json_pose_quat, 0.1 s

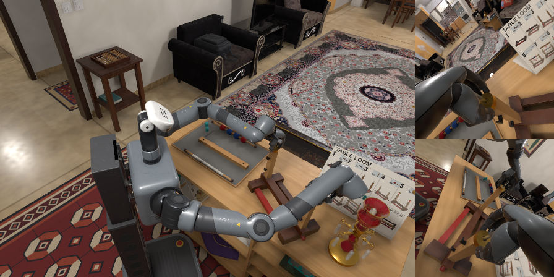R 664 -263 291, 0 0 -100, -4 100 0, 31, tips 17 24 123, 26 72 124, 6 71 124, -13 40 60. L 656 56 293, 0 1 -100, -92 -39 -1, 31, tips 17 -23 123, 26 -71 125, 6 -71 124, -13 -40 59. Base. Camera 4 -766 1223, 25 70 -66, 95 -32 2
{"right": {"position": [0.664, -0.263, 0.291], "rotation": [0.001, -0.019, 1.000, 0.002], "gripper": 0.031, "thumb": [0.017, 0.024, 0.123], "index": [0.026, 0.072, 0.124], "middle": [0.006, 0.071, 0.124], "ring": [-0.013, 0.040, 0.060]}, "left": {"position": [0.656, 0.056, 0.293], "rotation": [0.004, -0.834, 0.552, 0.000], "gripper": 0.031, "thumb": [0.017, -0.023, 0.123], "index": [0.026, -0.071, 0.125], "middle": [0.006, -0.071, 0.124], "ring": [-0.013, -0.040, 0.059]}, "base": [0.000, 0.000, 0.000]}

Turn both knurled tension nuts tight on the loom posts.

{"right": {"position": [0.664, -0.264, 0.291], "rotation": [0.001, 0.091, 0.996, 0.002], "gripper": 0.016, "thumb": [0.019, 0.048, 0.116], "index": [0.025, 0.057, 0.121], "middle": [0.006, 0.059, 0.120], "ring": [-0.013, 0.041, 0.058]}, "left": {"position": [0.656, 0.057, 0.294], "rotation": [0.002, -0.768, 0.640, 0.000], "gripper": 0.017, "thumb": [0.019, -0.041, 0.119], "index": [0.025, -0.061, 0.122], "middle": [0.006, -0.062, 0.122], "ring": [-0.013, -0.041, 0.058]}}
